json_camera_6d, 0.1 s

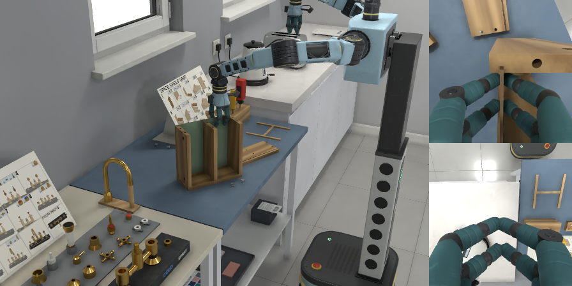R 397 -559 2557, 0 90 43, -45 39 -80, 0, tips 19 -6 128, 19 4 127, -19 6 128, -19 -4 128. L 19 -85 2098, -1 90 43, 46 38 -80, 0, tips 19 8 131, 19 -7 130, -19 -6 130, -19 8 130. Base. Camera 1869, 0 -90 -43
{"right": {"position": [0.397, -0.559, 2.557], "rotation": [0.891, 0.193, -0.411, -0.454, 0.386, -0.803], "gripper": 0.000, "thumb": [0.019, -0.006, 0.128], "index": [0.019, 0.004, 0.127], "middle": [-0.019, 0.006, 0.128], "ring": [-0.019, -0.004, 0.128]}, "left": {"position": [0.019, -0.085, 2.098], "rotation": [0.887, -0.194, 0.420, 0.462, 0.383, -0.800], "gripper": 0.000, "thumb": [0.019, 0.008, 0.131], "index": [0.019, -0.007, 0.130], "middle": [-0.019, -0.006, 0.130], "ring": [-0.019, 0.008, 0.130]}, "base": [0.000, 0.000, 0.000]}

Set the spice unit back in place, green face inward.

{"right": {"position": [0.397, -0.559, 2.557], "rotation": [0.891, 0.193, -0.411, -0.454, 0.385, -0.803], "gripper": 0.000, "thumb": [0.019, 0.009, 0.120], "index": [0.019, -0.017, 0.113], "middle": [-0.019, -0.017, 0.112], "ring": [-0.019, 0.019, 0.112]}, "left": {"position": [0.019, -0.084, 2.099], "rotation": [0.887, -0.196, 0.419, 0.462, 0.383, -0.800], "gripper": 0.006, "thumb": [0.019, 0.013, 0.131], "index": [0.019, -0.012, 0.130], "middle": [-0.019, -0.011, 0.130], "ring": [-0.019, 0.013, 0.130]}, "base": [0.000, 0.000, 0.000]}
